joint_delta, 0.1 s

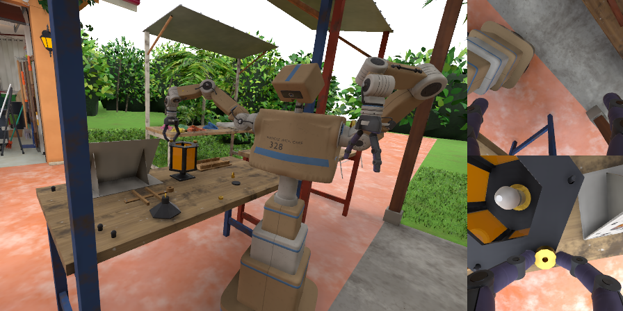R joints 7 127 -61 66 -53 54 92, 85 -755 240, 0 0 -100, 86 -50 0, 20, tips 0 -18 146, 0 18 147. L joints 156 34 -121 111 -84 51 9, 315 283 359, 0 0 -100, 82 57 0, 126, tips 0 75 146, 0 -74 147. Torso joints 494. Base. Camera 1135 238 515, -86 -44 -24, -47 88 9

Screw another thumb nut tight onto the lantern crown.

R505494512490470494588506t500496500i500504500 L501500500500499500499500t500500500 B500500500
